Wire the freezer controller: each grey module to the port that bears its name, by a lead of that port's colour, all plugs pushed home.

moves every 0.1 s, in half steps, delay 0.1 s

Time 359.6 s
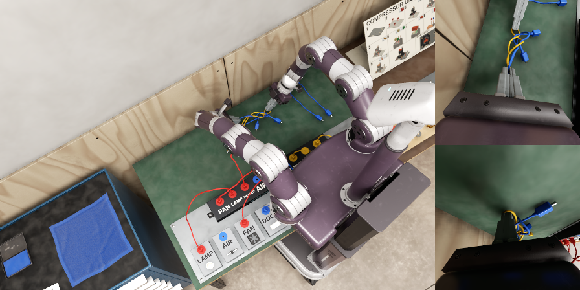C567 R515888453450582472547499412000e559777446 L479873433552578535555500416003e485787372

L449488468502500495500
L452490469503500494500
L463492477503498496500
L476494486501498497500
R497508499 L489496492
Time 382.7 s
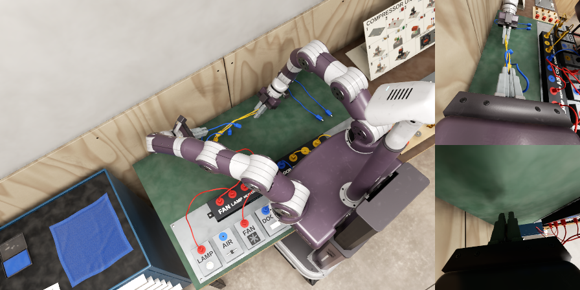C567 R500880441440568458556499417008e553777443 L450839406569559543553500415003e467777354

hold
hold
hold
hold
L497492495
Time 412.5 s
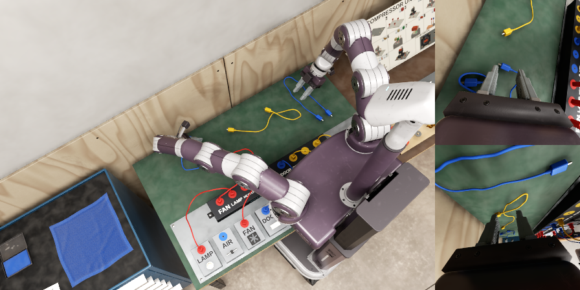C567 R550869459447580473548501412038e585760448 L446873407561575526562476425040e462796361

R535480522493590499500 L606504529463496486500
R539480522491590500500 L606504529464494488500
R541480521490590499500 L611504529464492488500
R544480519491588496500 L614500530463492490500
R547480516491590496500 L618500529462492493500
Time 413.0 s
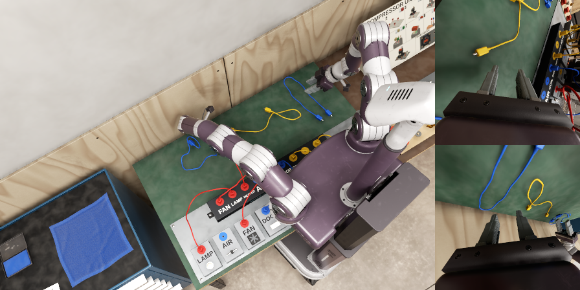C567 R561864466444581519460494408038e595750436 L478874417569573502561444444040e476790376

R550480512491588496500 L616500530464490497500
R555482509493588495500 L617500532463486499500
R559482504494590494500 L616498533462486502500
R563482498496590493500 L615498536463484507500
R563482491497590495500 L611496538463482511500
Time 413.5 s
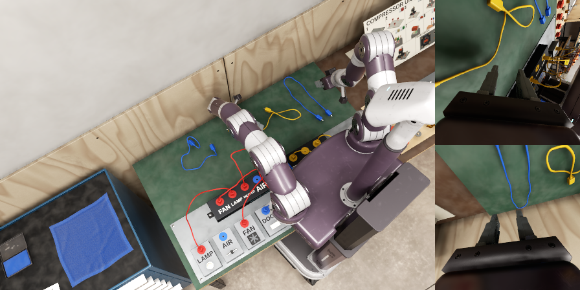C567 R574860468472584546409492459038e594745424 L506875425569571486565430470040e489789386

R566484483497590495500 L609494541462478514500
R565486477497588495500 L603494544464476517500
R564486470498590496500 L602494545465472519500
R558486464500590496500 L600492546466470521500
R554486457501590497500 L596490544466468521500
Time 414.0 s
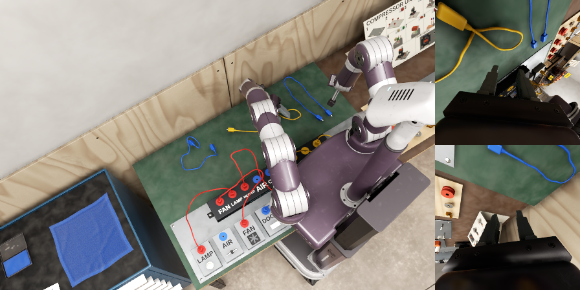C567 R591856462516586548408495539038e589740415 L534874436562574475578438509040e508789396

R550486453504590498500 L595490537466466521500
R547486448504590498500 L590490529468464520500
R543486445504590498500 L587494521468464520500
R539488442502590499500 L576502511466464521500
R534488441499590498500 L569512501467466523500
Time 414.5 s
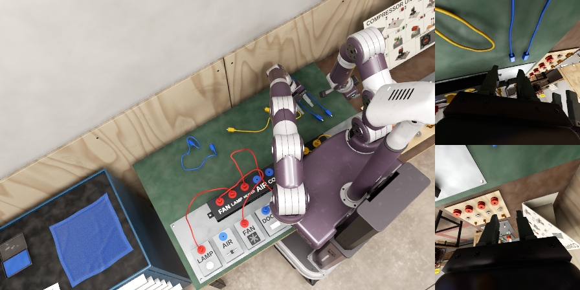C567 R604853449547585523466494594038e583736420 L558872444556577469578463550040e524793402

R529488439498590496500e503494535 L560522488470470528500
R524488439497584495500 L550532480472474533500
R516490453495566496500 L534530479479480529500
R509494470496542497500 L520524482488488520500
R505494484499522498500 L509510491494494510500
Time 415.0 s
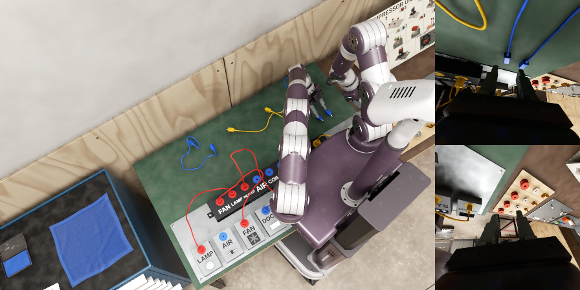C567 R610850435552584483537496593038e585735427 L572880441543582462568499573040e538801403

R501498493499508498500
R498498496 L498500496
hold
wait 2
R501498497
hold
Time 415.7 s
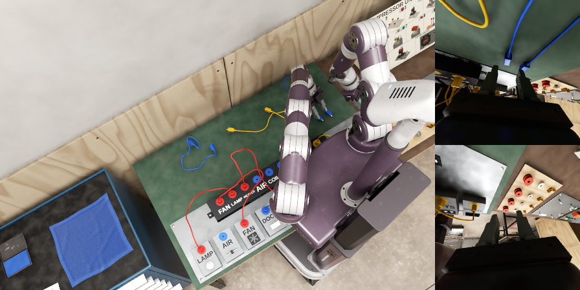C567 R611850434552583480540496591038e585735427 L572880441542582461567500574040e538802403

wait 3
R498498496 L497496495
hold
hold
R500498496
hold
L499500498500500500492
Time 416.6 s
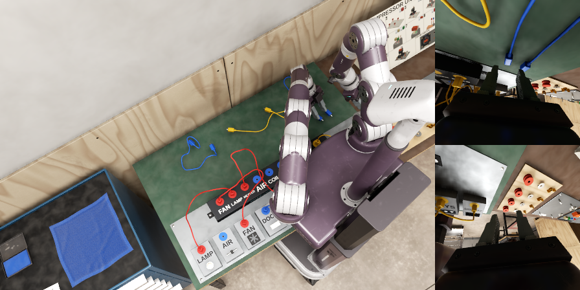C567 R610850434552583481540496591038e585735427 L571880441542582461567500574040e538801403

L491508500
L484518504503498501500
L487528505
L496534500
L501530497500500500500
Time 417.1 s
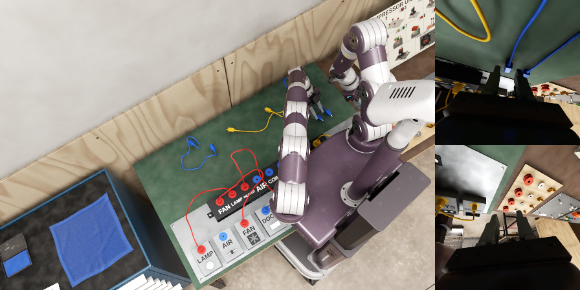C567 R610850434552583481540496591038e585735427 L569886442542582462567500574032e536808403

L501520497
L500508496
hold
hold
hold
hold
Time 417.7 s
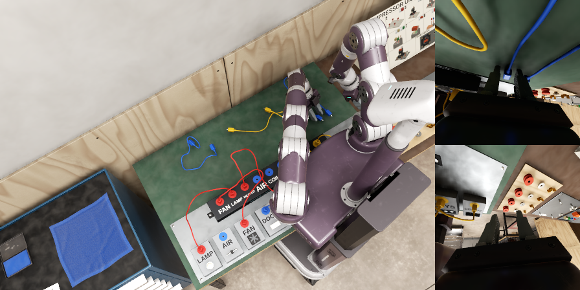C567 R610850434552583481540496591038e585735427 L569888442543582462567500574032e536811402

L498502496500500500468
hold
hold
hold
L501494497
R499498498 L501478497
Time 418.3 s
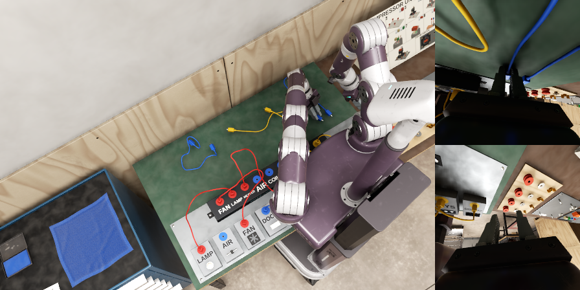C567 R610850434552583481540496591038e585735427 L569888442543582462567500574015e536811402

R496502505 L491454500502498499500
R487510514e497504506 L471432502501496497500e481436499
R470522528499502498500 L442434502504496498500
R447538540498506496500 L411456500507496501500
R427552546498506496500 L398482487508498502500
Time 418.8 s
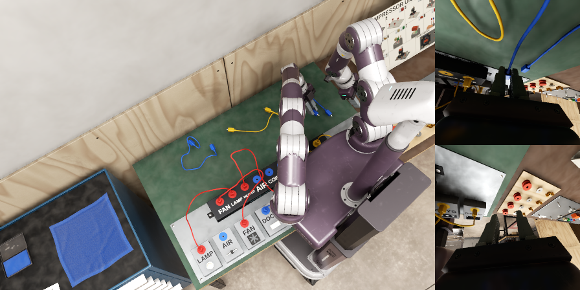C567 R606854438552583479541497591038e583738430 L561876443545582465565497576015e532798402

R413566540499508498500 L397500465505500504500
R411578525497508499500 L416504445500504504500
R421588509496508502500 L446502438495506503500
R441584500498506505500 L472498447492506502500
R464566497499504507500 L488498465493504499500
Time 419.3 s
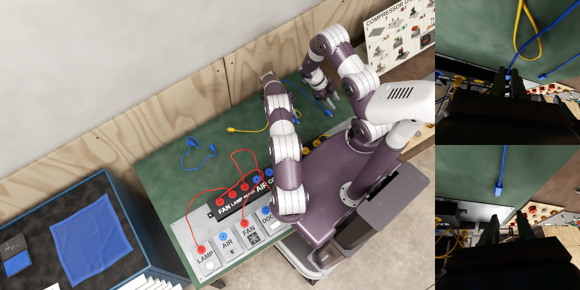C567 R585873446553580473547499588038e566758443 L540876432543584466566497575015e521785399

R482540496 L497498481
R494518497
hold
R500498496 L500498496
hold
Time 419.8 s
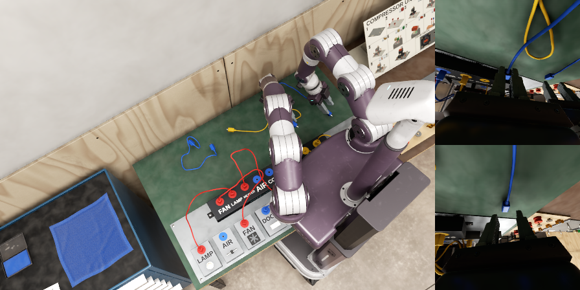C567 R582881446550582472549500587038e562767446 L540876429543583463567499575015e520784398

hold
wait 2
R498508496500502500503
R497520495
R500530496
R499534498
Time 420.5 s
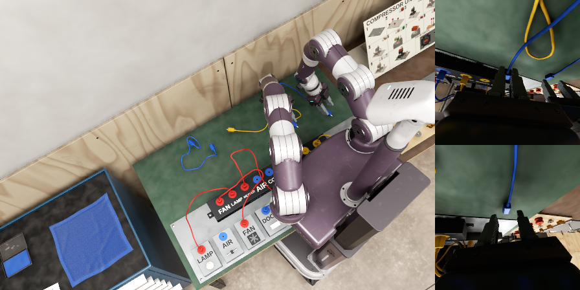C567 R581883445550582471549500587041e562769446 L540876429543583463567499575015e520784398

R499528498
R499518498
R500508496
hold
hold
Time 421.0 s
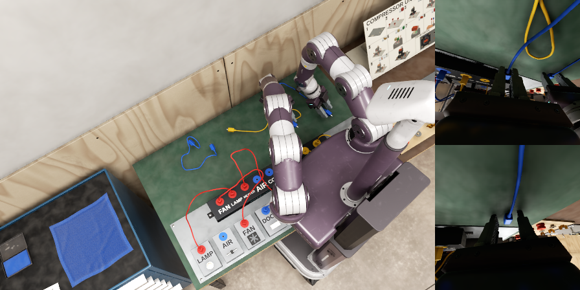C567 R581889446550582471549500587041e561774448 L540876429543583463567499575015e520784398

hold
hold
R500504496503500501496
hold
R502504499500500500496
R502504499500500500500
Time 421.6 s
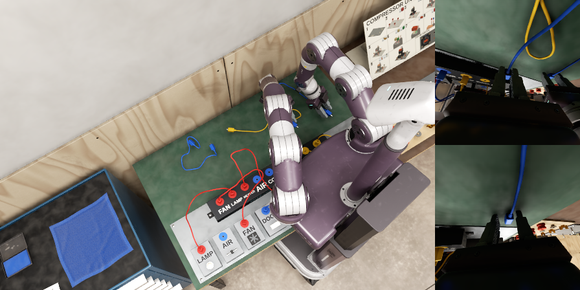C567 R581889445550582471549500587034e560774448 L540876429543583463567499575015e520784398

R503504501502500499496
hold
R503504501503498501496
hold
R503504501502500499496
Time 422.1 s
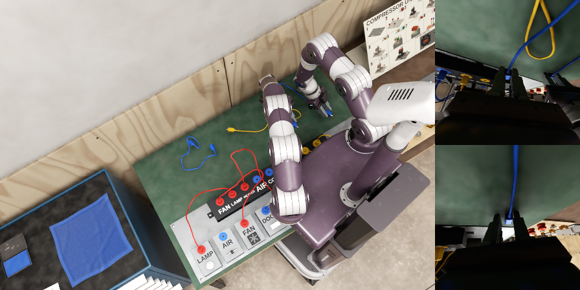C567 R581889445550582472549500587027e560774448 L540876429543583463567499575015e520784398

hold
R504504500502500499496
hold
R504504500502500499496
hold
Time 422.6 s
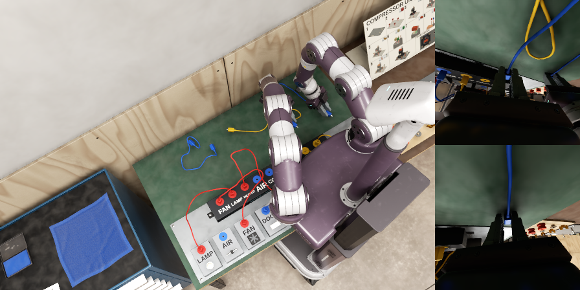C567 R581889445550582472549500587016e560774448 L540876429543583463567499575015e520784398

R504504498500500500496
R502504499
R502504499503500501496
hold
R501496497
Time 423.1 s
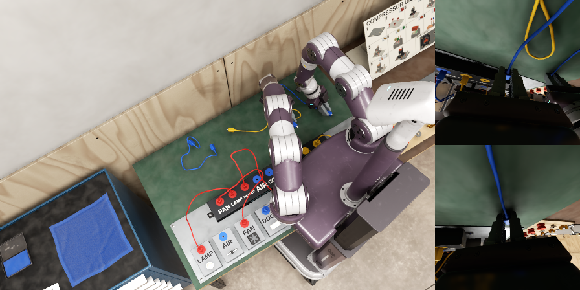C567 R581889445550582472549500587015e560774448 L540876429543583463567499575015e520784398

R502480499 L500496500501502502500
R501458502506492503500 L496484500512502505500
R500440509517482507500 L490462503527504513500
R497428515528472510500e505412454 L479432507545506516500e506450478
R490422528537460514500 L467406511560508515500
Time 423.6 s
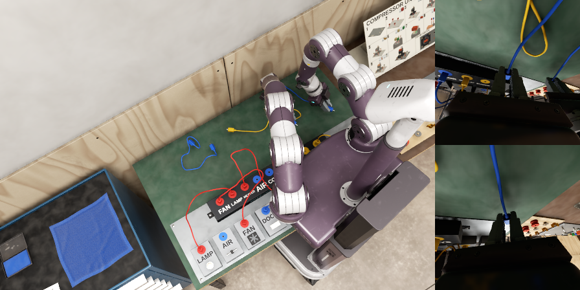C567 R581880447549586484542494591015e562765444 L538871431537589474569493573015e521776395

R476428531539454518500 L453394505566506512500
R458434527537454519500 L441392491555508509500
R443442517533458519500 L435402472540510506500
R432448509528462519500 L431416448529510503500
R427454499525466521500 L432430428519512501500
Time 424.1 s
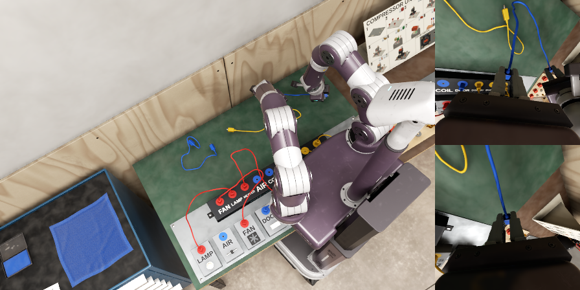C567 R571862454531591529508467594015e565744425 L524845428529594516575467557015e518750368

R424458486521470523500 L438440411511514499500
R424460477517474523500 L444450401507514496500
R425462470513474525500 L448458394506514494500
R424464464512474526500 L448464392506514494500
R424464457510474527500 L452468390506514494500
